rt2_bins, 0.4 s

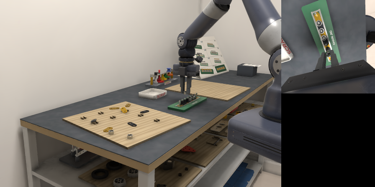R 524 -1 74, -2 0 -100, -94 -33 2, 17. Base. Camera -371 875 381, 79 -56 -25, -57 -82 1

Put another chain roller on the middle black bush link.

0 134 113 118 128 128 128 255 128 128 128
